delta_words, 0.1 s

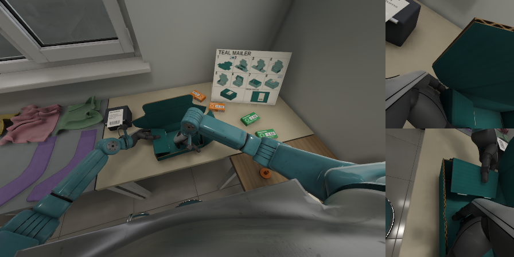R -24 580 277, 36 92 -15, -85 39 34, 72, tips 15 -12 123, 15 106 124, 6 43 74. L -187 568 350, 91 37 19, 37 -54 -75, 47, tips 22 -4 123, 16 -89 126, 7 -44 71. Base. Head -13 56. Camera 617, 0 82 57, 100 0 0

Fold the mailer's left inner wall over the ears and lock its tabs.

R right 3 away 4 ccw 2 tipleft 2 open 3t500500501i500507497m500500499 L right 2 down 8 near 1 tipaway 0 close 3t493497500i500500500m500500500 B500500500
